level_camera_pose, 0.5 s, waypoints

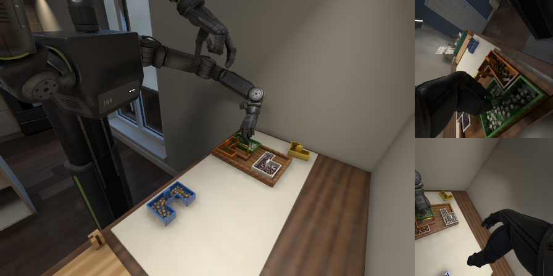R 18 91 498, 0 100 0, 97 0 -23, 65, tips 13 0 105, 20 75 106, 5 79 105, -9 33 56, -18 33 50. L 204 466 722, 21 96 -16, 61 0 79, 6, tips 12 -28 105, 21 -45 107, 4 -47 106, -8 -34 50, -17 -31 48. Base. Camera 534, 2 54 84, 100 -4 0
R504523375500600500597500477065t500500500i500500500m500500500r500500500l500500500 L551617430521596484561500579006t500500500i500500500m500500500r500500500l500500500 B500500500

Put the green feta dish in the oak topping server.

R496540369500600500591500541028t500521500i500485500m500481500 L545598426518597486561500579026t500508499i499486499m500490500r500500502l500499501
